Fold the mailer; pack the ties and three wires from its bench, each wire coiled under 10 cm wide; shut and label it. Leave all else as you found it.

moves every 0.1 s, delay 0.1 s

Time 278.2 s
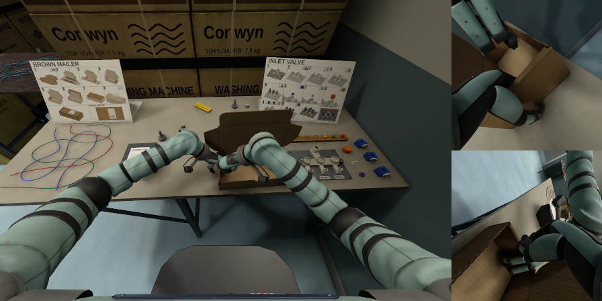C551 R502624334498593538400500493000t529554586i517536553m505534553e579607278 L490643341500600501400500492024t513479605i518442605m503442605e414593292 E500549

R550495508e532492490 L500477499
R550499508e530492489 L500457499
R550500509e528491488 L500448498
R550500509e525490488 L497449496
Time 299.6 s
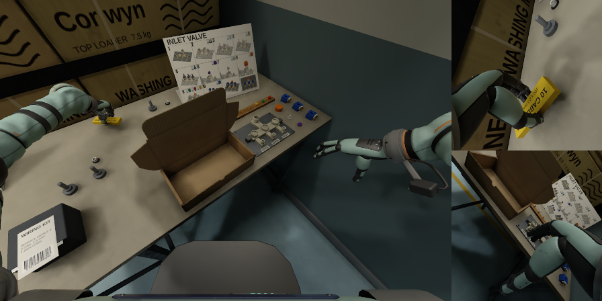C553 R568587304501600500429500570081t512490603i518590604m504589605e633542233 L374616380475597502495501400030t513485605i518443606m504442606e383561284 E500549

Lt502485497i499509497
Lt501486498
Li500509498
Lm500504499
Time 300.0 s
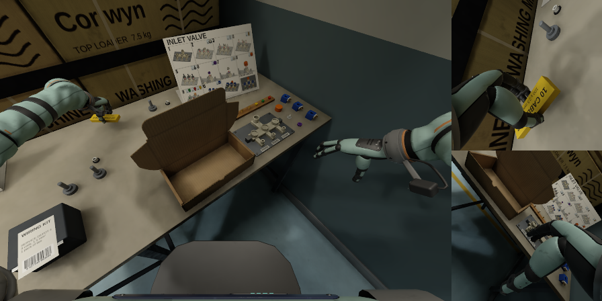C553 R568587304501600500429500570081t512490603i518590604m504589605e633542234 L374613379476597501495500400030t513485605i517443605m504443605e382559283 E500549

hold
hold
hold
L500498499
hold
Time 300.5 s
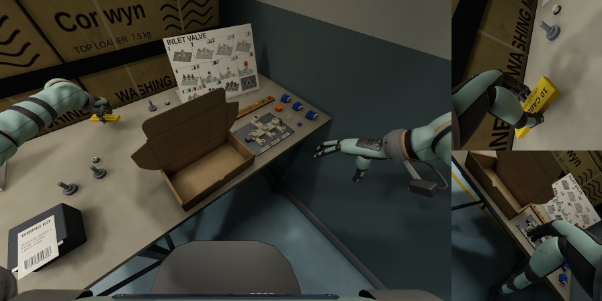C553 R568587304501600500429500570081t512490603i518590604m504589605e633542234 L374613379476597501495500400030t513485605i518443606m504442606e382559283 E500549

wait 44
L511480494e494487495
L523461489
L527453487500501500500m500505498
L527454487499502499500t501484497i499510498m500506498
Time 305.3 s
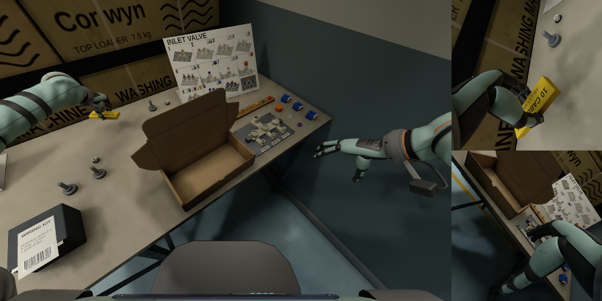C553 R568587304501600500429500570081t512490603i518590604m504589605e633542233 L379606377475597502495501400030t513485605i518443606m504442606e379554280 E500549

L528454487499506499500t502482496i499511497
L529456487500509500500t502481496i499512497m500506498
L532458488500510500500
L535461488499510499500
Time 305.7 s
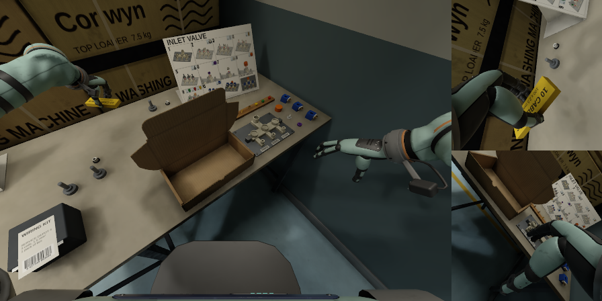C553 R568587304501600500429500570081t512490603i518590604m504589605e633542234 L391587372476597504487501401029t513485605i517443606m504442605e376545277 E500549

L539465488499511499500
L543468488500511500500
L545472488500511500500
L546474489499510500500
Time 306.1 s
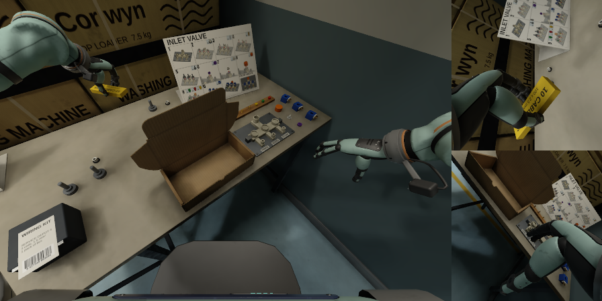C553 R568587304501600500429500570081t512490603i518590604m504589605e633542234 L408572368477597508471501404029t513485605i517443606m504443605e377540278 E500549

L547475489499510499500
L547476489500511499500t500484497i500510497
L546478487500511500500t500482496i500511497
L546481484500510500500i500512497
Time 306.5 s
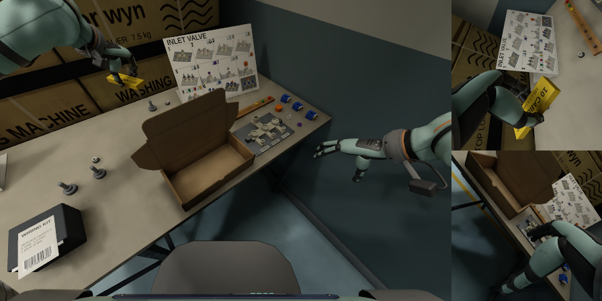C553 R568587304501600500429500570081t512490603i518590604m504589605e633542234 L428562363478597511457500410029t513485605i517443606m504443605e381536283 E500549

L546485481500510499500t501483496i500511497
L546489478499511499500t501482496
L545493476499511500500
L545495474500510500500
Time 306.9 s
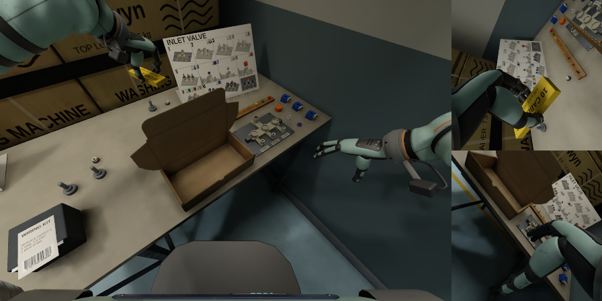C553 R568587304501600500429500570081t512490603i518590604m504589605e633542234 L449555356480597514443500418029t513485605i518443606m504442605e387533289 E500549

L545497472500510499500
L544498472500511499500
L544497472500511500500
L544498472499510500500
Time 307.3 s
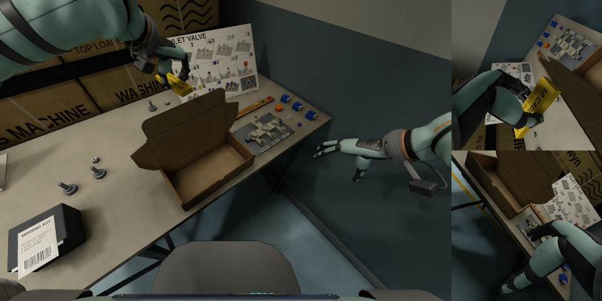C553 R568587304501600500429500570081t512490603i518590604m504589605e633542234 L469555345482597517431500428029t513485605i518443606m504442605e394530295 E500549

L544500473499509499500
L543504475500507499500
L539517480
L532530486
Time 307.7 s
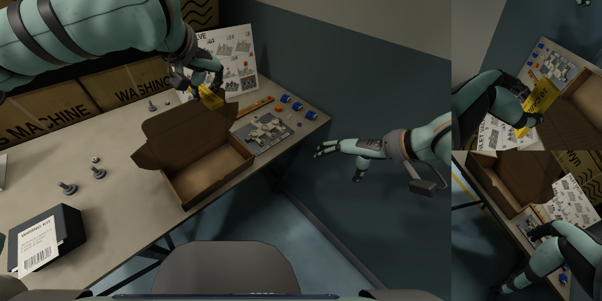C553 R568587304501600500429500570081t512490603i518590604m504589605e633542234 L489555333485597519422500438029t513485605i518443606m504442605e405528302 E500549

L521540494
L511546501
L506550503
L503550504
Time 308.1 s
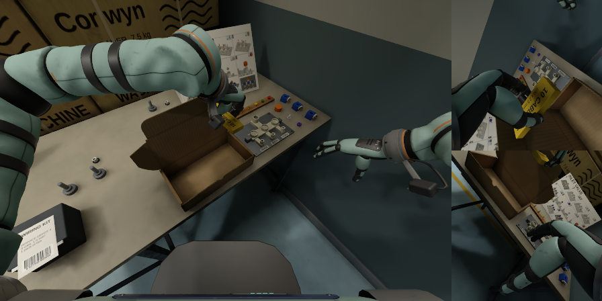C553 R567587304501600500429500570081t512490603i518590604m504589605e632542234 L499572331485597519422500438029t513485605i518443606m504442605e413536307 E500549

L500550504
L498551503
L496551503
L496547503
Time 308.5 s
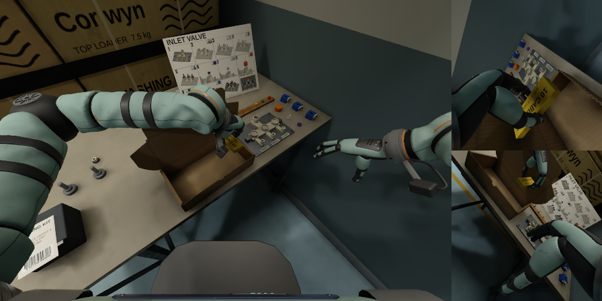C553 R568587304501600500429500570081t512490603i518590604m504589605e633542234 L501595333485597519421500438029t513485605i518443606m504442605e414553307 E500549

L497528501
L498509499
Lt502484497i500510497
L499498499t501487497i500508497m500505498
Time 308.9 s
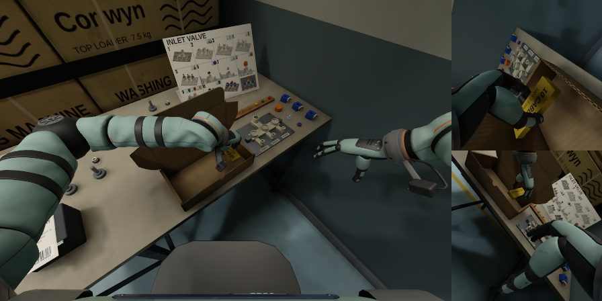C553 R568587304501600500429500570081t512490603i518590604m504589605e633542234 L500609334485597519421500438029t513485605i518443606m504442605e414562305 E500549

hold
Li499508498
L498498500t501486498
hold
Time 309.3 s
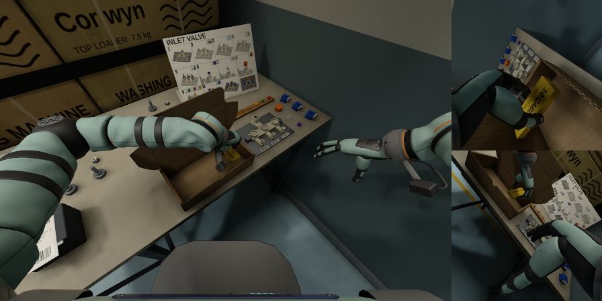C553 R568587304501600500429500570081t512490603i518590604m504589605e633542234 L500609334485597519421500438030t513485604i518443605m503443605e413562305 E500549

hold
hold
hold
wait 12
L499502499501500501500
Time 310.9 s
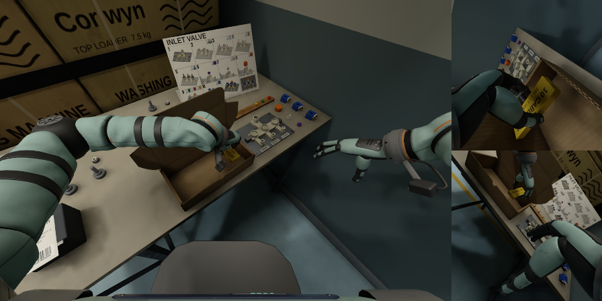C553 R568587304501600500429500570081t512490603i518590604m504589605e633542234 L499609334485597519421500438030t513485605i517443606m503443605e413562305 E500549

L499518499506500505500
L499533499511500508500
L498531499508500506500t501485497i500509498
L498521500t501484497i500510498
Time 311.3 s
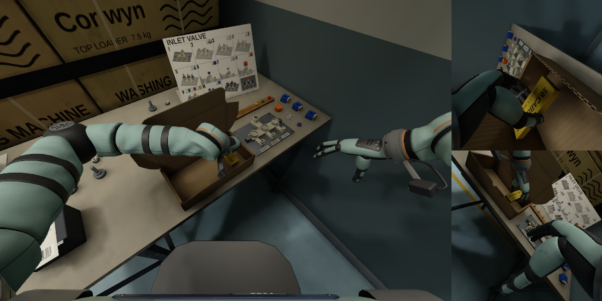C553 R568587304501600500429500570081t512490603i518590604m504589605e633542234 L499617334479594527421500438030t513485605i517443606m503443605e416567304 E500549

L498516500t500485497i500509498
L498514499t500486498
L498511499
hold
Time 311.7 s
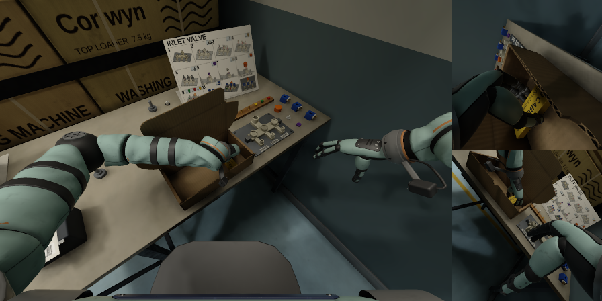C553 R567588305500600501429500570081t512490603i518590604m504589605e632542236 L499624336477593530421500438030t513485605i518443606m503442605e416572305 E500549

hold
Lt501486497i499508498
hold
Lt501484497i500509498
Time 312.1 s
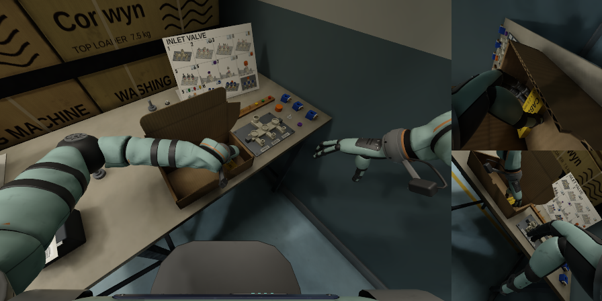C553 R568587304501600500429501570081t512490603i518590604m504589605e633541233 L499626334477593529421500438030t512485605i518443606m503443605e417573302 E500549

Lt501486498i500508498m500504499
Lt501489498i500506498m500503499
Lt500496500i499502500m500501500
L498500500t500501500i499500500m500499500
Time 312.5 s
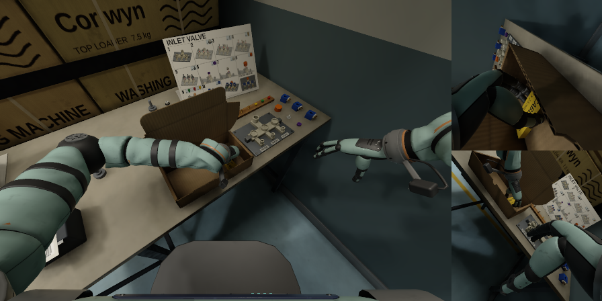C553 R567587304500600501429500570081t512490603i518590604m504589605e633542234 L499625335477593529421500438030t512485605i518443606m503442605e417573303 E500549

Lt500501500i500499500m500499500
Lt500502500i500498500m500498500
Lt500502500i500497500m500498500
Lt500505500i500493500m500493500
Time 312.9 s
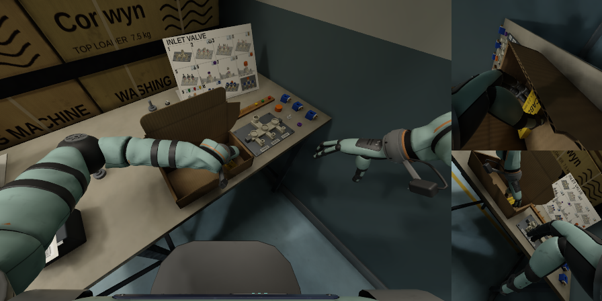C553 R568587304501600500429500570081t512490603i518590604m504589605e633542234 L499626335477593529421500438034t512487605i517441606m503441605e417573302 E500549

Lt500503500i500492500
Lt500500499i500495500
Lt500498500
L499496499
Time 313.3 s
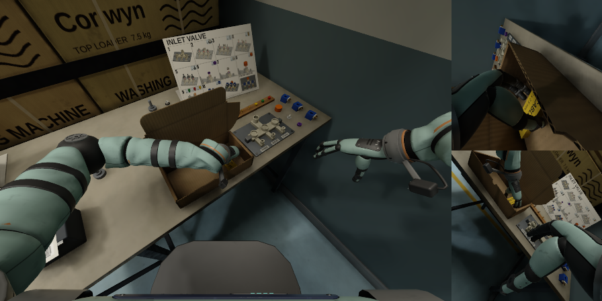C553 R568587304501600500429500570081t512490603i518590604m504589605e633542234 L499626335477593529421500438044t512490605i517434606m503434605e417573303 E500549

L499484499i500500499
L500470499t500499500
L502459495
L505454490
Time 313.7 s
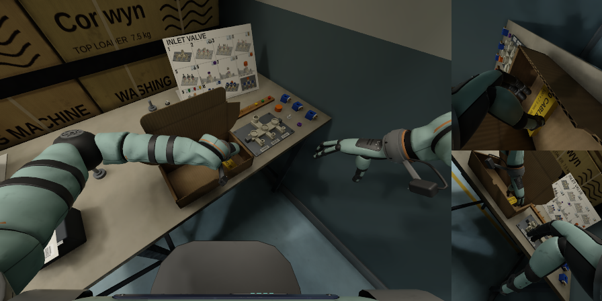C553 R568587304501600500429500570081t512490603i518590604m504589605e633542234 L499619335477593529421500438042t512489605i517434605m503434605e417570304 E500549

L508454484
L510456480
L511458476
L511462474
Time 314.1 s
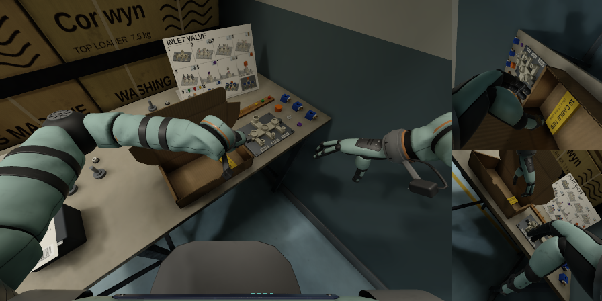C553 R568587304501600500429500570081t512490603i518590604m504589605e633542234 L502600329477593529421500438042t513488605i517434605m503434605e419559308 E500549

L507476483
L502491494
L499498499500500500500
hold
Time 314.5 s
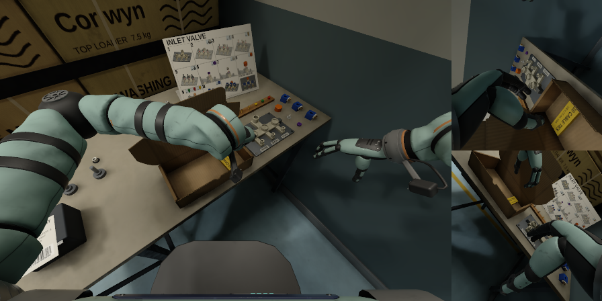C553 R567587304501600500429500570081t512490603i518590604m504589605e632542234 L505590322477593529421500438042t513488605i517434605m503434605e424551310 E500549

hold
hold
hold
hold
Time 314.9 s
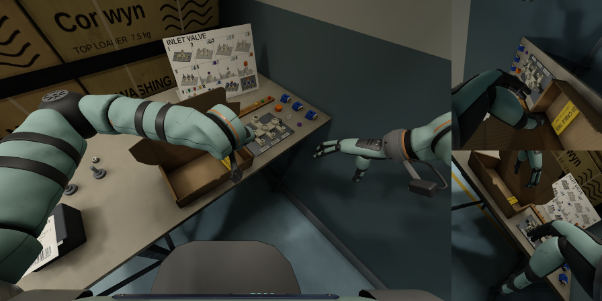C553 R567587304501600500429500570081t512490603i518590604m504589605e633542234 L506590322477593529421500438042t513488605i517434605m503434605e424551310 E500549

hold
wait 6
B497503505
B489511518
B478521534
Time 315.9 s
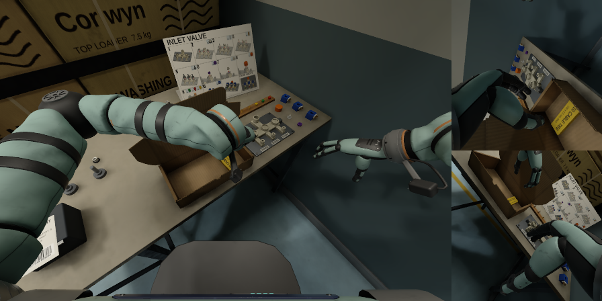C553 R567588304500600500429500570081t512490603i518590604m504589605e632542233 L505590322477593529421500438042t513488605i517434605m503434605e423551309 E500549

B469529548
L492496493 B462534559
B457538566
B455540568
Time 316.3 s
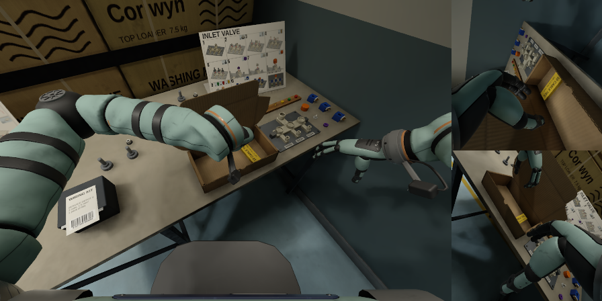C553 R566587303501600500429500570081t512490603i518590604m504589605e632541233 L504590321477593529421500438042t513488605i517434605m503434605e422551308 E500549

B457539567
B461535561
B467529550
B476521537
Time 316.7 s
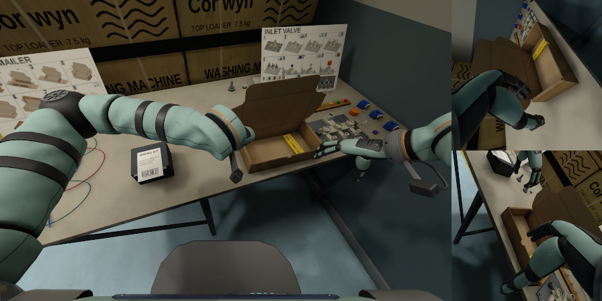C553 R568587304501600500429500570081t512490603i518590604m504589605e634542234 L506590322477593530421500438042t513488605i517434605m503434605e425551310 E500549

B487513521
B495507508
B498509503
B498518505
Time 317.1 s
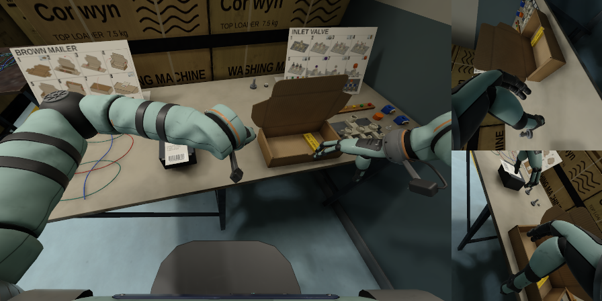C553 R568587305501600501429500570081t512490603i518590604m504589605e634542235 L506590323477593530421500438042t513488605i517434605m503434605e425551311 E500549

B496529510
B493539514
B492547516
B491554518
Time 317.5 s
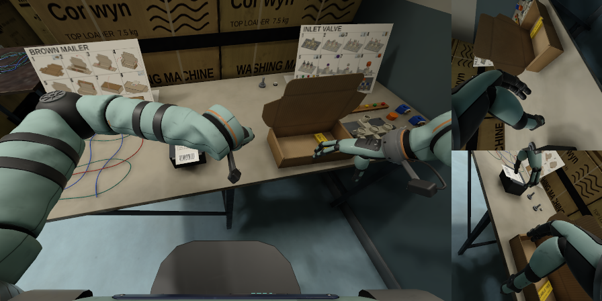C553 R566588304500600500429500570081t512490603i518590604m504589605e630541233 L504590322477593529421500438042t513488605i517434605m503434605e420551309 E500549

B489560521
B488564523
B488565523
B488565523
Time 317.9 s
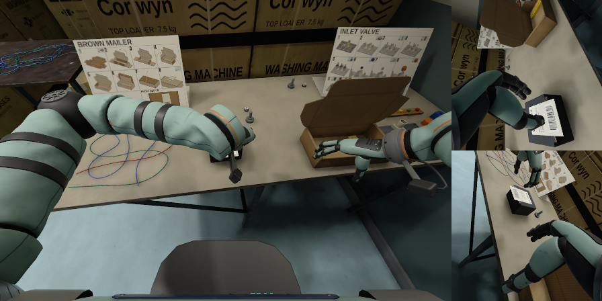C553 R567587304500600500429500570081t512490603i518590604m504589605e632541234 L505590322477593529421500438042t513488605i517434605m503434605e423551309 E500549

B489563522
B490560521
B490555519
B491547517
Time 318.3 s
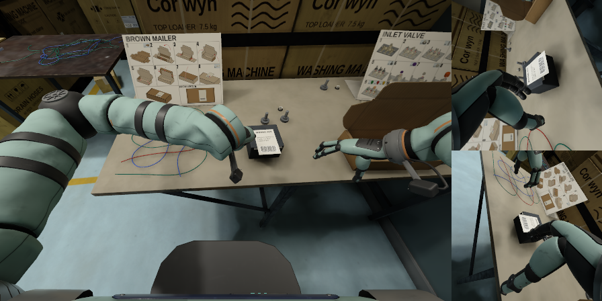C553 R568587304501600500429500570081t512490603i518590604m504589605e634542234 L506590322477593529421500438042t513488605i517434605m503434605e425551310 E500549

B493539514
B495530510
B497520507
B498509503
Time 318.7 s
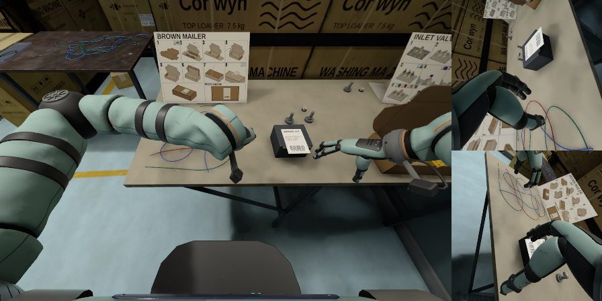C553 R568587304501600500429500570081t512490603i518590604m504589605e634542234 L506590322477593530421500438042t513488605i517434605m503434605e426551310 E500549

hold
hold
hold
hold
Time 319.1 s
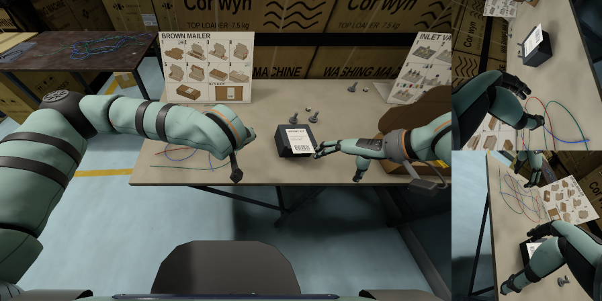C553 R568587304501600500429500570081t512490603i518590604m504589605e633542234 L506590322477593529421500438042t513488605i517434605m503434605e424551310 E500549

hold
hold
hold
hold
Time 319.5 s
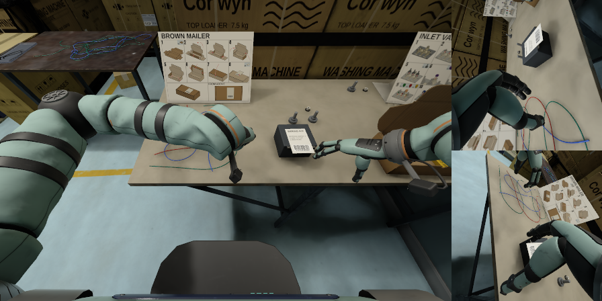C553 R567587304501600500429500570081t512490603i518590604m504589605e633542234 L505590322477593529421500438042t513488605i517434605m503434605e424551310 E500549

hold
hold
hold
hold
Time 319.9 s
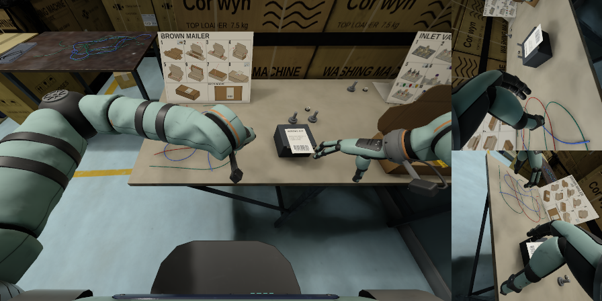C553 R567587304500600500429500570081t512490603i518590604m504589605e632542234 L505590322477593529421500438042t513488605i517434605m503434605e424551310 E500549

L476497495498500499500
L454495491497501497500
L445495489496501497500
L444495488496500497500
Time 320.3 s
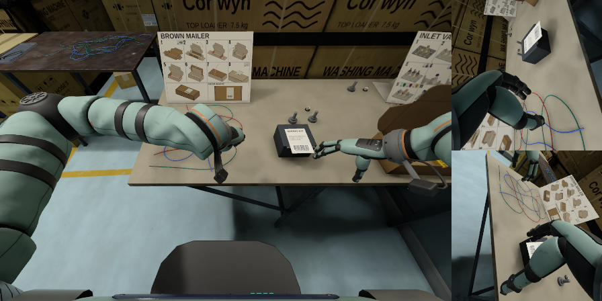C553 R567587304500600500429500570081t512490603i518590604m504589605e632542234 L496589320479594528421500439042t513488605i517434605m503434605e412551306 E500549

L445495488496500497500
L448496489496501498500
L458496491496501499500e457503461
L469496493497501499500e477548468
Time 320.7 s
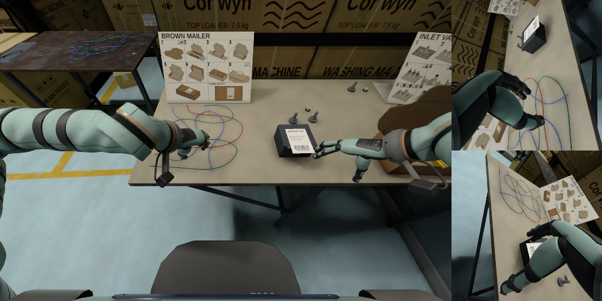C553 R568587304500600500429500570081t512490603i518590604m504589605e633542234 L474588316484596522420501440042t513488605i517434605m503434605e388549291 E500549

L473497494497500499500e502595471
L471498495497499499500e529613472
L469499495497499500500e556608474
L470500495498499500500e567582480
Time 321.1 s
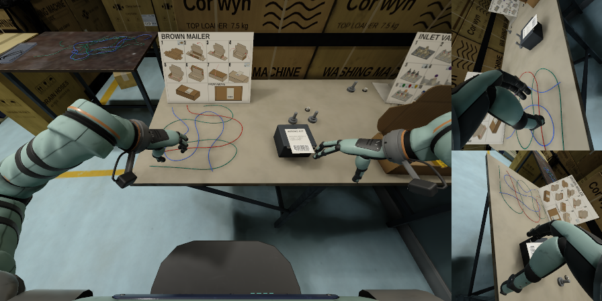C553 R568587304501600500429500570081t512490603i518590604m504589605e633542234 L461586313487598518420500441042t512488605i517433605m503434605e387582278 E500549

L472498495499499500500e529535484
L471497494499500500500e485500484
L460497492498500500500e462488475
L450496490496500499500e461488467
